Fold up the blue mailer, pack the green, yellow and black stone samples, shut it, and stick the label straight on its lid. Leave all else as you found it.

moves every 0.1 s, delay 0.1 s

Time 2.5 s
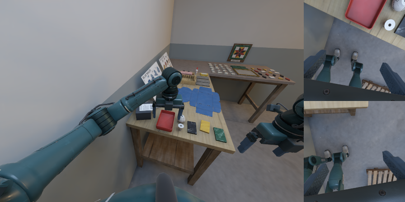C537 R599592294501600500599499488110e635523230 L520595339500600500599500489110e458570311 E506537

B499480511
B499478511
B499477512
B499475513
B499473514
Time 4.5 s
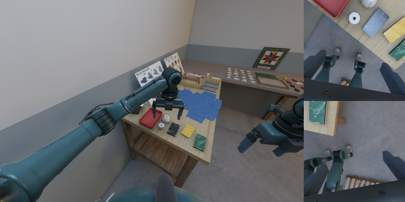C537 R599592294501600500599499488110e636523230 L520595339500600500599500489110e459570310 E506537

B500460521
B499460521
B499461521
B499461521
B499461521
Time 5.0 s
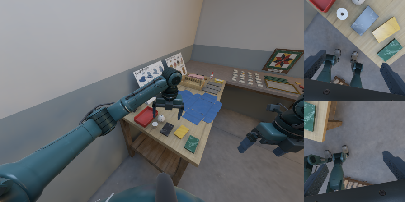C537 R599592294501600500599499488110e636523231 L520595339500600500599500489110e459570311 E506537

B499461521
B499461521
B499462520
B499463519
B499464519
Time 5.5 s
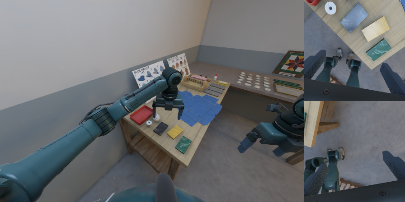C537 R599592294501600500599499488110e636523230 L520595339500600500599500489110e459570310 E506537

B499465519
B499466518
B499467518
B500469517
B500470516
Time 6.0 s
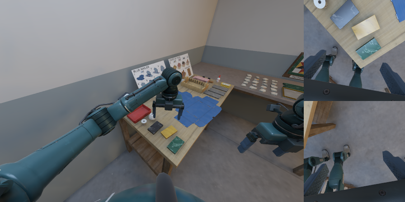C537 R599592294501600500599499488110e635523230 L520595339500600500599500489110e459570311 E506537

B499471515
B499472515
B499474514
B499476513
B499477512
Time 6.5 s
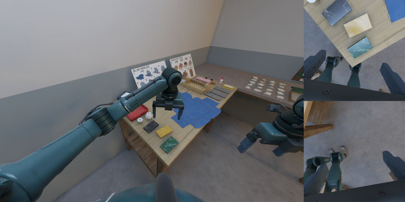C537 R599592294501600500599499488110e635523230 L520595339500600500599500489110e458570311 E506537

B499479511
B500481510
B500483509
B499484509
B499486508
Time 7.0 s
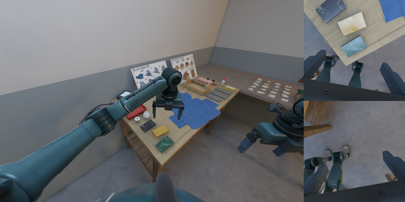C537 R599592294501600500599499488110e635523230 L520595339500600500599500489110e458570311 E506537

B500488506
B500490505
B500492504
B500495503
B500497502
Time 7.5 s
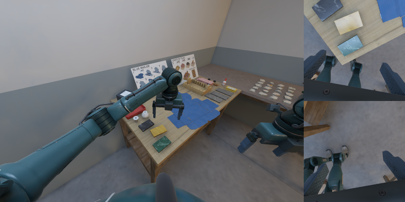C537 R599592294501600500599499488110e634523230 L520595339500600500599500489110e458570311 E506537

hold
B500498501
B500497501
B501495502
B502493504
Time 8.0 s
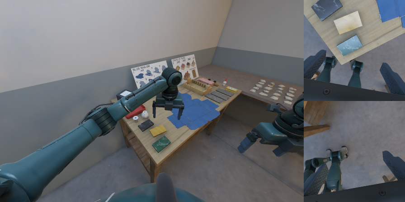C537 R599592294501600500599499488110e634523230 L520595339500600500599500489110e458570311 E506537

B503491505
B503489506
B504487507
B504485508
B505483509
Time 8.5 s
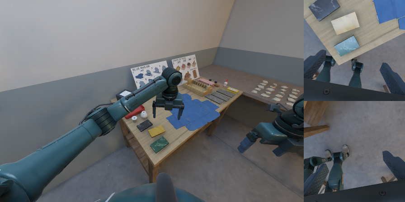C537 R599592294501600500599499488110e635523230 L520595339500600500599500489110e458570311 E506537

B506481510
B506480511
B506478512
B507476513
B508474514
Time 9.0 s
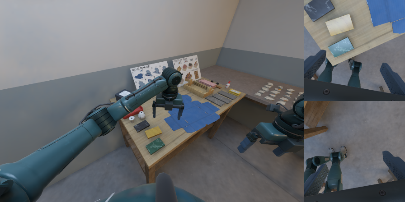C537 R599592294501600500599499488110e635523231 L520595339500600500599500489110e459570311 E506537

B509473515
B509471515
B509470516
B509468517
B510467518
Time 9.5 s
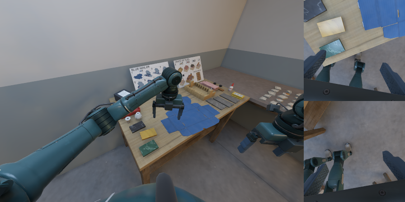C537 R599592294501600500599499488110e636523231 L520595339500600500599500489110e459570311 E506537

B510466518
B511465519
B511464519
B511464520
B511463520
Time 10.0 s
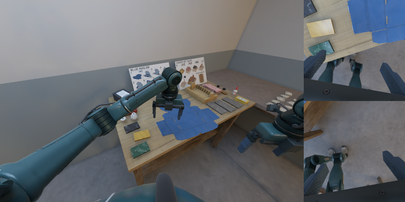C537 R599592294501600500599499488110e636523231 L520595339500600500599500489110e459570311 E506537

B512462521
B512461521
B512461521
B512461521
B512461521
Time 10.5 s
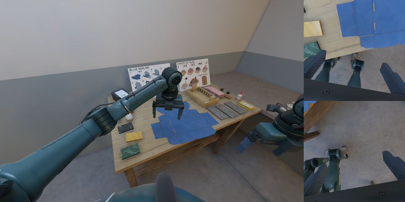C537 R599592294501600500599499488110e636523231 L520595339500600500599500489110e459570311 E506537

B512460521
B512460521
B512460522
B512461522
B512461521
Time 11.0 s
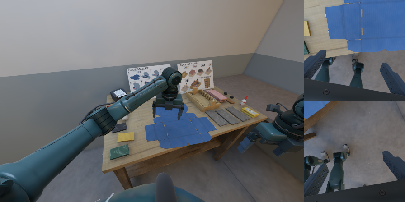C537 R599592294501600500599499488110e636523231 L520595339500600500599500489110e459570311 E506537

B512462520
B512462520
B511463520
B511464520
B511465519
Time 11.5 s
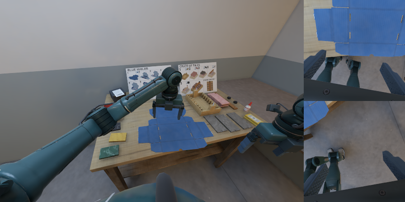C537 R599592294501600500599499488110e636523231 L520595339500600500599500489110e459570311 E506537

B511466518
B510467518
B510468518
B509469517
B509470516
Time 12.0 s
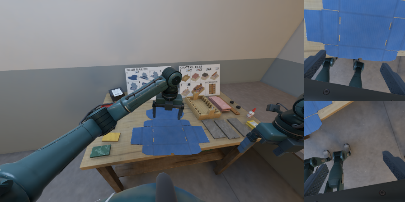C537 R599592294501600500599499488110e636523231 L520595339500600500599500489110e459570311 E506537

B508472515
B508474514
B507475513
B507476512
B506478511
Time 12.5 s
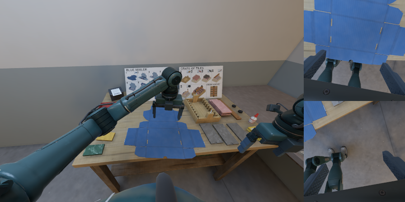C537 R599592294501600500599499488110e635523230 L520595339500600500599500489110e459570311 E506537

B506481511
B505483510
B505484509
B504486507
B504488506
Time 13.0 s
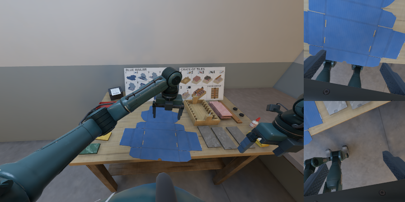C537 R599592294501600500599499488110e635523230 L520595339500600500599500489110e458570311 E506537

B503490505
B502492504
B501495503
B501497502
hold
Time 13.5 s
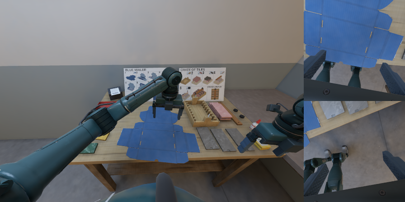C537 R599593294501600500599499488110e634523230 L520595339500600500599500489110e458570311 E506537

hold
hold
hold
R499500500
R497501500500501502500
R494501501501503505500e501503497
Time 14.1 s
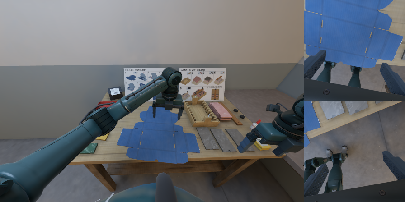C537 R598593294500600500599500488110e634523230 L520595339500600500599500489110e458570311 E506537

R490501501501504508500e501503496
R486501502501505510500e501504497
R482500503502507513500e501505495
R479499505502509516500e502509494
R476497507502511518500e503511493
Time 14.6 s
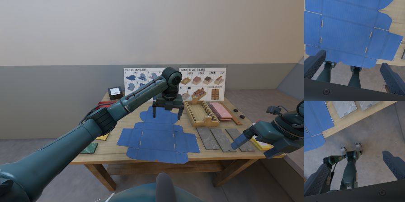C537 R588593296475597505593526475110e635526227 L520595339500600500599500489110e458570311 E506537

R473494509503513520500e502511493
R471490512503514523500e502513493
R470486515502515525500e502514495
R471482519502518527500e502516494
R472477523501520530500e502517494
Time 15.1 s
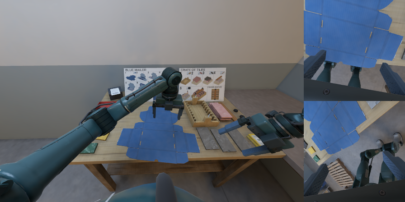C537 R574587303442578521566561455110e636533223 L520595339500600500599500489110e458570311 E506537

R475472527500521532500
R480470531499522533500
R486468534497524534500
R493467537495525535500
R500469539492526536500e501521505
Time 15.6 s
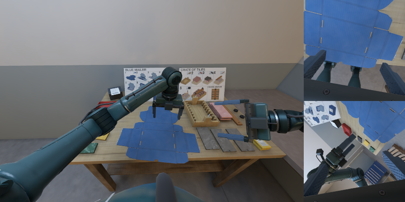C537 R564568323421529554485577438110e636544223 L520594339500600500599500489110e458569311 E506537

R506475540489526536500e499519509
R511482542486526537500e498522513
R515493541482525536500e498521514
R515504539479524534500e497518518
R512516536475523532500
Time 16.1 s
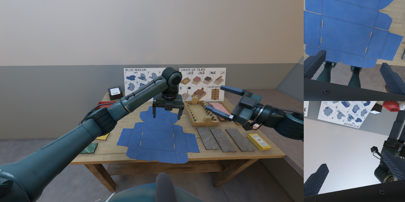C537 R571563345445504583419522445110e635555231 L520595339500600500599500489110e458570311 E506537

R507529531471522530500
R501540524468520528500e493515526
R494549516464519526500e492511529
R489552507459519527500e493502530
R490544499459522530500e493497528
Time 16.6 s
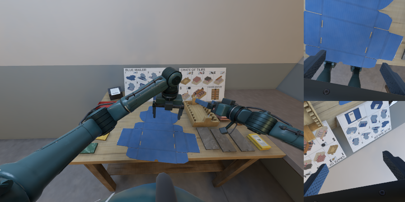C537 R570584355466535587412455484110e632560246 L520595339500600500599500489110e458570311 E506537

R494532494463524531500e495494521
R498521493469525529500e496491517
R501514494473526526500e497490514
R502511493476527524500e497491512
R502509492477528523500e498490510
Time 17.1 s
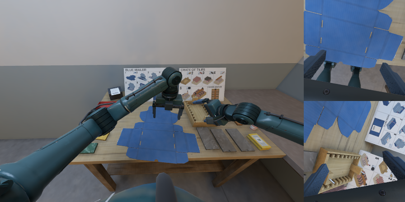C537 R568596352475566571459426554110e630555255 L520594339500600500599500489110e458570311 E506537

R503508490478529521500e497490510
R503506489479529519500e496489511
R503506488479530517500e497489510
R503504487480530515500e497490509
R503503486482530513500e497488508
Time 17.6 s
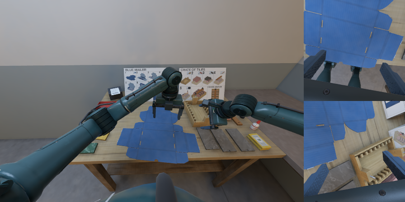C537 R570600345482583552524452584110e629550260 L520594339500600500599500489110e458569311 E506537

R504502486483529511500e496487509
R504500486483529509500e497487508
R504499485484528508500e496489508
R504498485485528506500e498490505
R505497485487527504500e497489505 Le501499500
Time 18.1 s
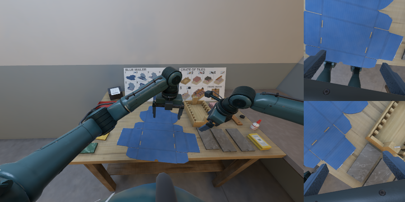C537 R572600337489594532573486567110e627543263 L520594339500600500599500489110e458569311 E506537

R504496486488525503500e497489505
R504496487488524503500e498490503
R505496487489523502500e497489504
R505495487491521500500e498489502
R503494488492519499500e498490502
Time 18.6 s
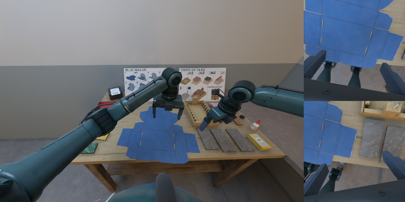C537 R574598330495599515596500529110e626537265 L520595339500600500599500489110e458570311 E506537

R503494489492518499500e497493504
R503494491493516499500e498495503
R503496492495514499500e498494502
R503497493495512499500e499493500
R503496494496510499500
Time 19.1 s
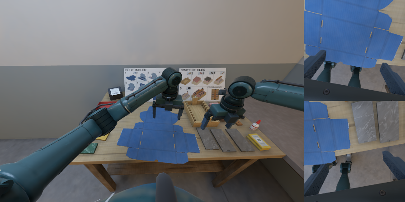C537 R576595325499600504600501500110e625533266 L520595339500600500599500489110e458570311 E506537

R502496495497508499500
R501497496498506499500
R500498498498503499500
R500500499499501500500
hold
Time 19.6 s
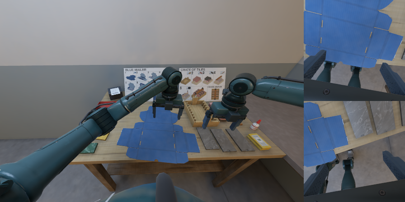C537 R576594323500600500600500490110e625533266 L520594339500600500599500489110e458570311 E506537

hold
hold
R500501500 L500501500
R500505500e500504500 L500506500e500505500
R500512500e500511500 L500513500e500512500
R500519500e500518500 L500519500e499518500
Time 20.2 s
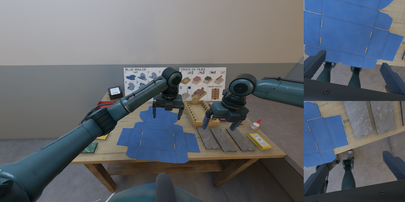C537 R576594323500600500600500490110e625533266 L520595339500600500599500489110e458570311 E506537

R500525500e500522501 L500524500e499522499
R500524500e500521501 L500524500e499522499
R500520500e500519500 L500521500e500520500
R500519500e500519500 L500519500e500519500
R500519500e500519500 L500518500e500519500
